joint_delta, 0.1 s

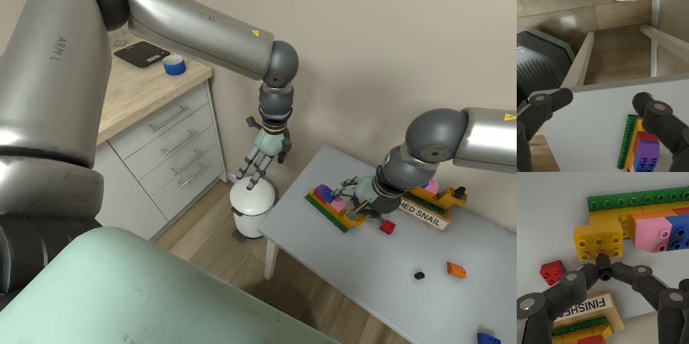R joints 106 26 -113 117 -70 -5 114, 490 -102 100, 19 -1 -98, 42 90 8, 8, tips 0 -12 144, 23 79 145, 0 14 146, -23 79 145. L joints 116 30 -125 108 -63 15 -40, 512 169 117, 0 -1 -100, 91 -41 0, 53, tips 0 36 145, 23 -102 129, 0 -34 146, -23 -103 129. Torso joints 686. Base. Camera 123 32 624, 55 26 -80, 42 -91 0

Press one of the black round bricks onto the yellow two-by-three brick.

R494508498507507489502492t500528483i500500500m500457470r500500500 L500500500500500500500501t500501500i500501501m500499500r500500500 B500500500
